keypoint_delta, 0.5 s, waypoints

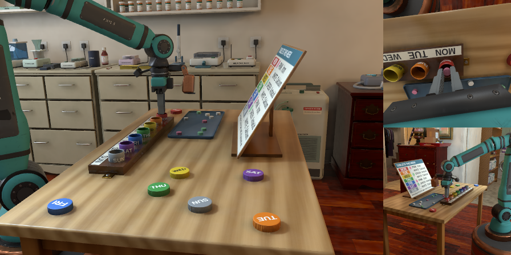R -116 273 1257, 0 100 0, 7 0 100, 17. Camera 1091, -1 26 96, 100 3 0

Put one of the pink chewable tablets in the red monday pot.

R500502500499499485501499515
